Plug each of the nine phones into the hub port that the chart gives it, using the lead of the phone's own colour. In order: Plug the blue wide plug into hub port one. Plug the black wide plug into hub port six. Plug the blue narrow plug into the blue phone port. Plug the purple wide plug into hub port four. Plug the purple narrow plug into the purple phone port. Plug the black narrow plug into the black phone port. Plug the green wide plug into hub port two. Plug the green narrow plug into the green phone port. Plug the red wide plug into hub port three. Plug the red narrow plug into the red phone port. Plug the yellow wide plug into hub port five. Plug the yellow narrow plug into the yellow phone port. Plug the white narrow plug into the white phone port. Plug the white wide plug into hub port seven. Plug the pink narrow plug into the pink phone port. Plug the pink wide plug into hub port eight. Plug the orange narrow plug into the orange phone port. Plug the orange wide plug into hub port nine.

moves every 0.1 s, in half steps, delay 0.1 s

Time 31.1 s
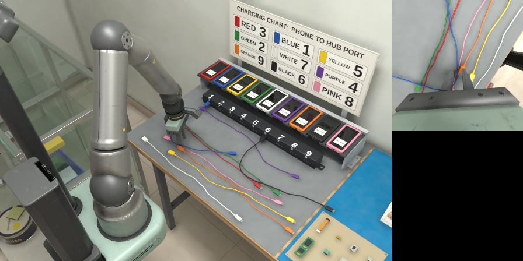C545 R473751489508600497469500405020e441617451

R591460467500492500500
R602480473500492500500
R607492476500494500500
R608504477500494500500
R607518479498494499500
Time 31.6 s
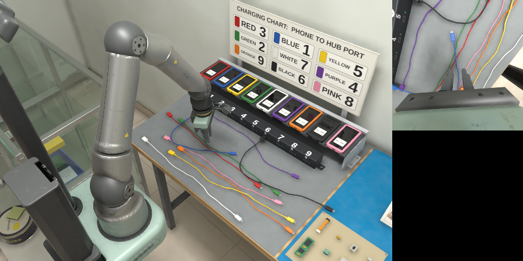C545 R499743481508600498475500403020e452614442

R598528485498494499500
R579536490
R555540492
R531538496501500498500
R511526499
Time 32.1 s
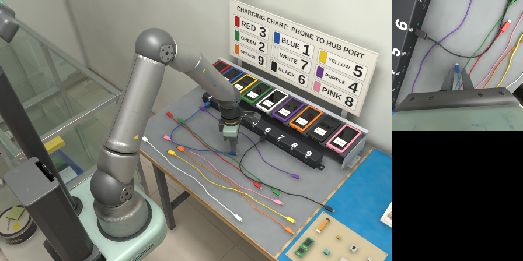C545 R521752478508600498479500402020e468622447

R503512500
hold
R500500500
hold
R494508501500498500497
R485520503500494500500
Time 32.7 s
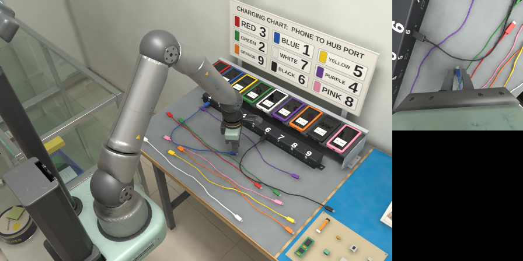C545 R521755478508600498479500402020e470624448

R482530504500494500500
R488530503500496500500
R494522501
R498510499
hold
